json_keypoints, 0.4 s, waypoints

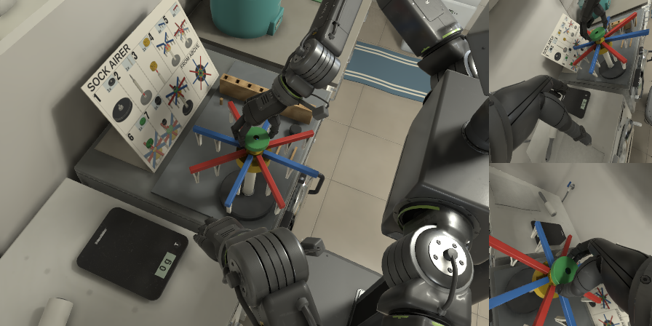R 412 22 271, 0 0 -100, 77 64 0, 51, tips 13 8 104, 20 72 105, 5 72 105, -8 35 47, -18 35 43. L 337 306 343, -6 5 -100, -82 57 8, 81, tips 13 10 103, 18 -89 104, 3 -90 105, -11 -90 102, -24 -88 86. Base. Camera 264 512 939, 18 -52 -83, -91 -42 7
{"right": {"points": [412.3, 21.8, 390.6, 384.9, -1.0, 270.6, 439.6, 44.4, 270.6], "thumb": [12.6, 8.3, 104.5], "index": [20.1, 71.9, 105.5], "middle": [5.1, 72.1, 105.0], "ring": [-8.3, 35.1, 47.1], "little": [-18.3, 35.2, 43.0]}, "left": {"points": [344.7, 299.5, 463.0, 295.8, 334.5, 347.6, 378.1, 277.1, 339.3], "thumb": [12.6, 10.4, 103.3], "index": [17.7, -89.1, 104.2], "middle": [3.3, -89.6, 105.2], "ring": [-10.5, -90.1, 102.1], "little": [-23.7, -87.9, 85.7]}, "base": [0.0, 0.0, 0.000]}

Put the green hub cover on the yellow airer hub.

{"right": {"points": [412.5, 20.9, 369.4, 390.5, 3.4, 249.3, 433.9, 39.4, 249.4], "thumb": [13.5, 20.5, 103.4], "index": [19.9, 65.4, 105.4], "middle": [5.1, 65.9, 104.2], "ring": [-8.4, 34.9, 47.7], "little": [-18.0, 35.3, 43.0]}, "left": {"points": [344.8, 299.2, 463.0, 295.9, 334.3, 347.7, 378.1, 277.0, 339.3]}, "base": [-0.1, 0.0, 0.000]}
